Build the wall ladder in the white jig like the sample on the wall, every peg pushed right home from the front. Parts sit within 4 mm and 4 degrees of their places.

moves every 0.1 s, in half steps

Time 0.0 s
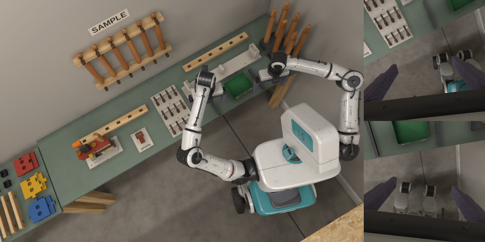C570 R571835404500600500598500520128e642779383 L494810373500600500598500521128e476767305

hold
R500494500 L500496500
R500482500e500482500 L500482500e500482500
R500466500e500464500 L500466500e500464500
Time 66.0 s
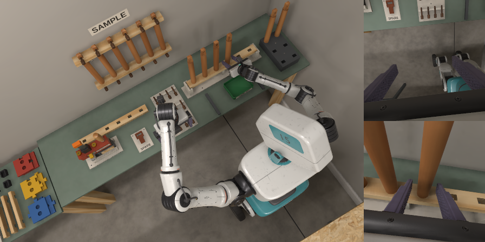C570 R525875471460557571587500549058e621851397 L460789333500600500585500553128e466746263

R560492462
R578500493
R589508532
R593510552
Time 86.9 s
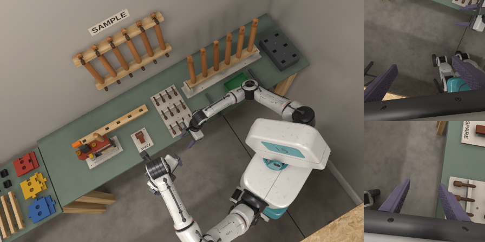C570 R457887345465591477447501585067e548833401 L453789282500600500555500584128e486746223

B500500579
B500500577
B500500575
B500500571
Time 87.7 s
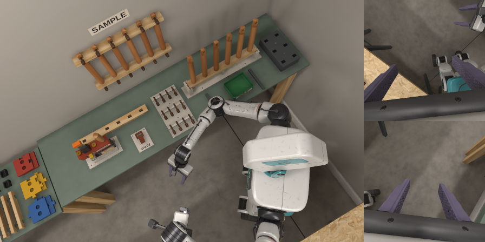C570 R446887294477591465417501556067e506833380 L468789234500600500517500599128e523746192

L500500502 B500500534
B500500524
R500500502 B500500515
R500500504500502500500 L498500502 B502500506
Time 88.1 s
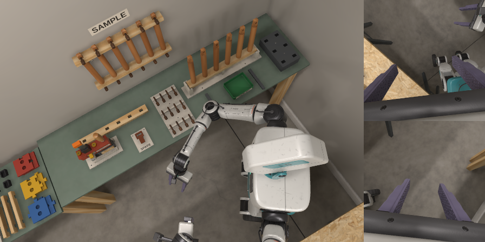C570 R446887286479591463414501551067e499833375 L472789227500600500510500599128e531746189

B510500500
L498500502 B523500499
B536500500
B547500500
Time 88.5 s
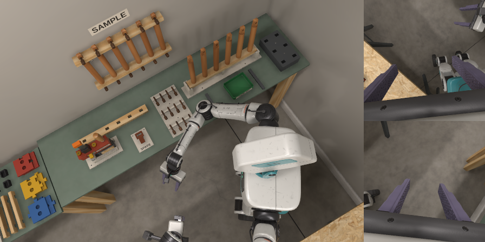C570 R435887287479591464414500552067e490833376 L461789229500600500510500599128e522746190

B555500500
B560500500
B560500500
B556500500
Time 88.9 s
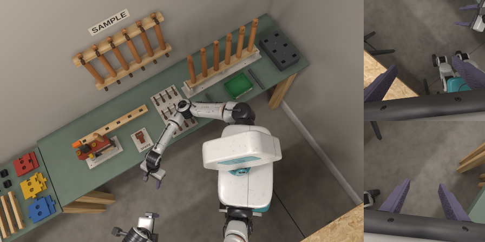C570 R409887290479591464414501552067e465833379 L434789231500600500510500599128e497746192

B550500500
B540500500
B528500500
B514500500
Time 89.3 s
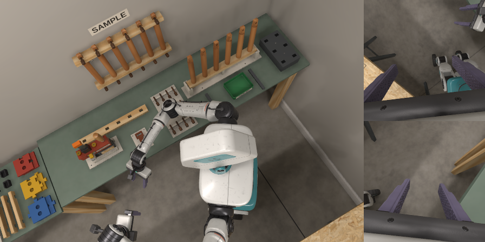C570 R393888292479591464414501551067e447833380 L418789233501600500510500599128e479746194

B505500496
B508500485
B518499471
L492504504 B529499457
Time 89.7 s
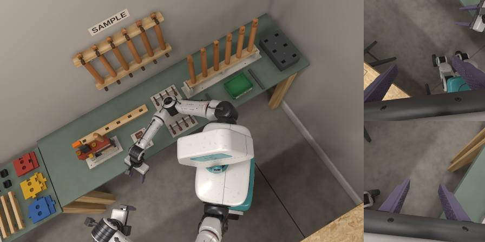C570 R388887300476591465418500557067e446833384 L410788240500600500516500599128e470746197

R496504504 B537498445
L498500504 B543498437
R500500502 B546497431
B547497429
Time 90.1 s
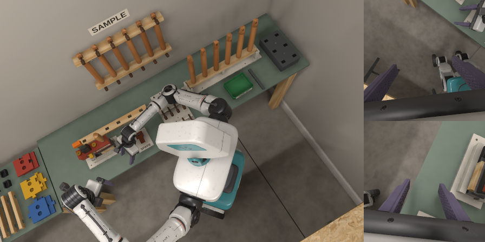C570 R372887331470591470430501572067e445833401 L381789267500600500535500593128e434746212

L498500502 B546497429
B544497433
B539497441
B532498451
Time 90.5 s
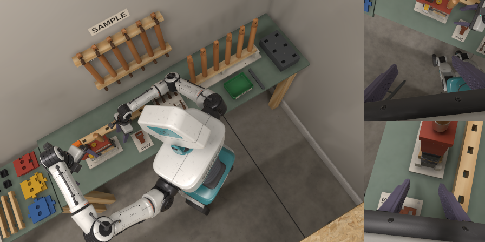C570 R363888363465591476446501584067e449833418 L360789300500600500553500585128e399746236

L503500497 B524499462
B515500476
R501498497 L502498495 B506500491
R500498496 L502498495
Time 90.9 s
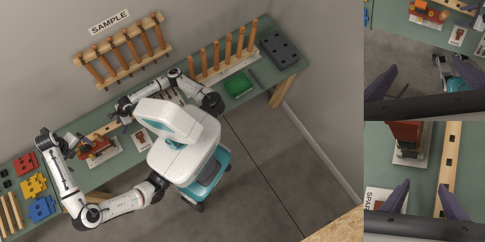C570 R361887373464591478451501587067e451833424 L354789310500600500558500581128e387746247

hold
R500500500
hold
hold
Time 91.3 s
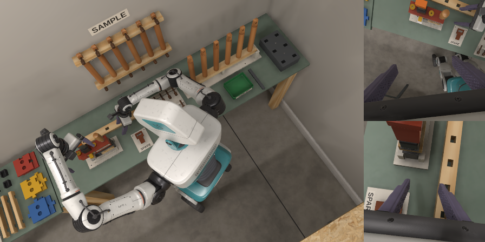C570 R361887373464591479451501587067e451833424 L355789309500600500558500582128e388746246

hold
R490500512
R478500527
R461500544500502500500
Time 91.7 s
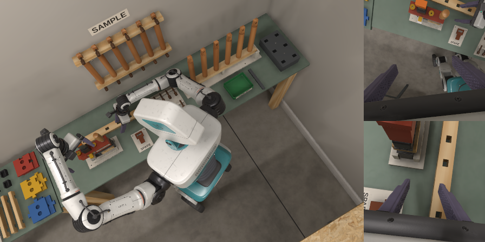C570 R358887377464591479451501587067e450832424 L355789309500600500558500582128e388746246

R452500555501504502500
R458498550
R472498534
R486500516
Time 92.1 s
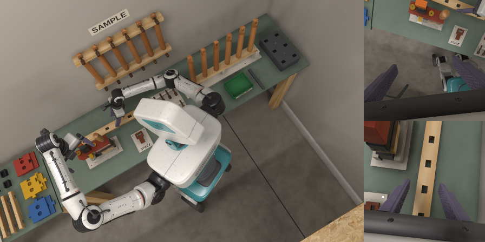C570 R350887386463591479452500588067e447830422 L355789309500600500558500582128e388746246

hold
hold
hold
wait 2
R502500499
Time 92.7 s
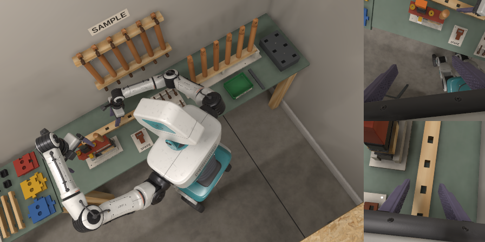C570 R350887386463591480452500588067e447830421 L355789309500600500558500582128e388746246

hold
hold
hold
R495512498
R488526495
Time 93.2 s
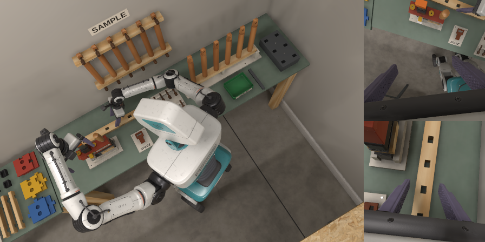C570 R350888386463591480452500588067e447831421 L355789309500600500558500582128e388746246

R482540491
R478548491500502500500
R475552490
R477550489
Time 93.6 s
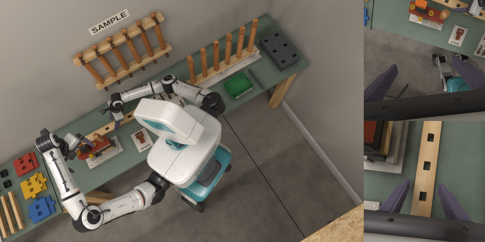C570 R345898384463591480453500588067e443834414 L355789309500600500558500582128e388746246

R482542491
R486530494
R492516497
hold
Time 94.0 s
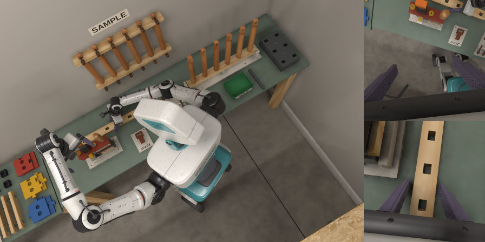C570 R342905382463591480453500588067e441836409 L355789309500600500558500582128e388746246

hold
R500500500500500500460
R500500500500500500460
R500500500500500500460
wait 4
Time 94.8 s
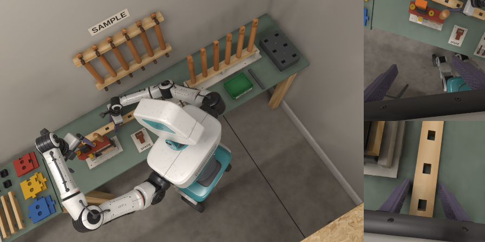C570 R342905382463591480453500588067e441836409 L355789309500600500558500582128e388746246

hold
R500498500500500500460
R500498500500500500490
R500496500500500500490
R500484500500500500490
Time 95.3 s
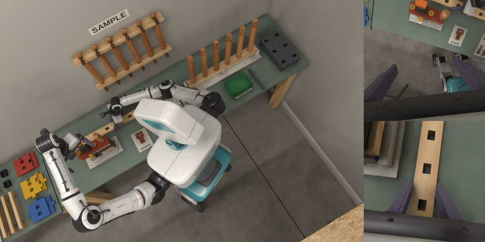C570 R342905382463591480453500588050e441836409 L355789309500600500558500582128e388746246

R500464500
R499436498e496468520
R498412501
R500396500
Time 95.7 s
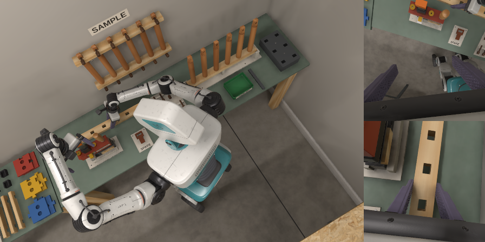C570 R342890383463591480453500588050e440830413 L355789309500600500558500582128e388746246

R500390500
R500388500
R500388500
R499388498
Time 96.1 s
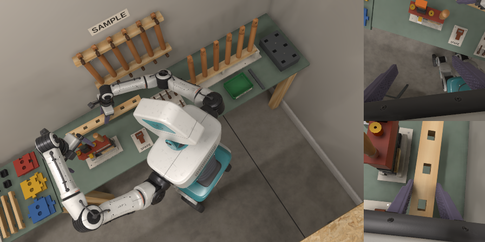C570 R342865383463591480453500588050e439820416 L355789309500600500558500582128e388746246

R499388498e487434500
R500388500
R500388500
R499388498
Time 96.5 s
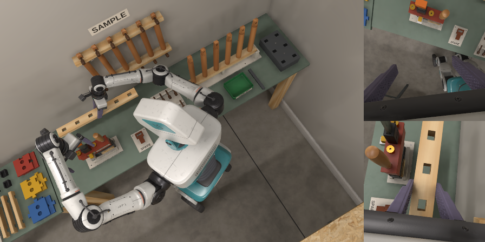C570 R342841382463591480453500588050e436806415 L355789309500600500558500582128e388746246

R499388498
R500388500
R502390499
R515392490
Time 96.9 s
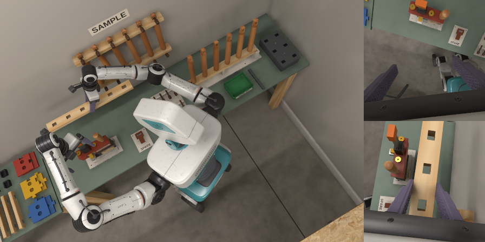C570 R343816382463591480453501588050e434791408 L355789309500600500558500582128e388746246

R530400479
R554424464e520466517
R576452451e527488540
R589480445e525508546
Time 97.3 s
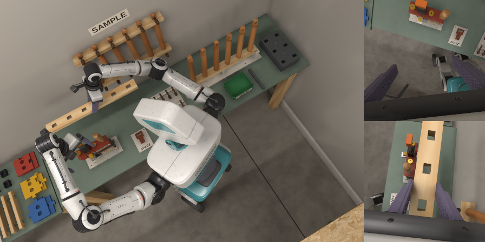C570 R356802373462590481453499588050e437783411 L355789309500600500558500582128e388746246

R595494439e522516540
R594500438e517510530
R594504438e523494529
R591520439e521494525
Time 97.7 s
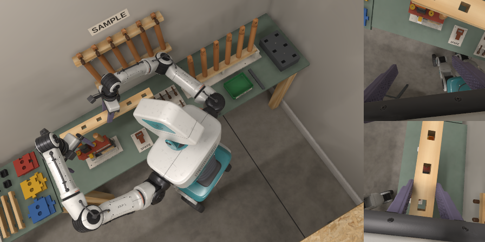C570 R376802360462590481453499588050e442784419 L355789309500600500558500582128e387746246

R585538442e515510522
R566568454
R544592467
R523606479
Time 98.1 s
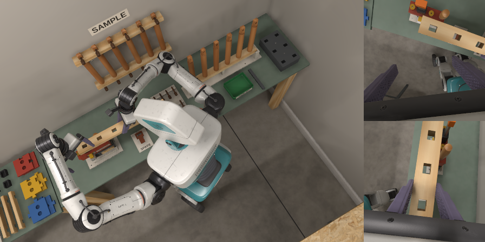C570 R389818351462590480453499588050e444790423 L355789309500600500558500582128e388746246

R512610488
R506610490
R506608490
R506604490
